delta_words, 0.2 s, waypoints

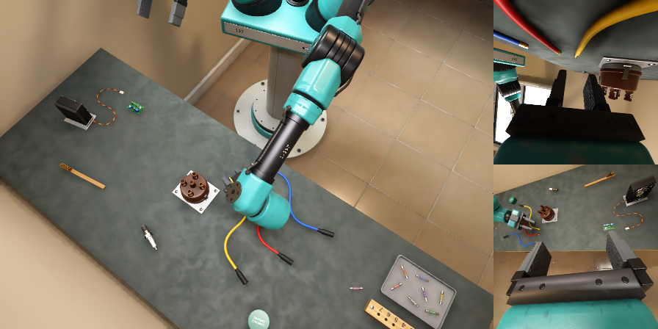R -235 637 691, -29 59 -75, -87 16 46, 94. L -53 883 338, -47 62 63, -80 0 -60, 31. Camera 938, -2 92 40, 100 2 0

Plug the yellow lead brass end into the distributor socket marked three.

L down 2 tipaway 0 close 14
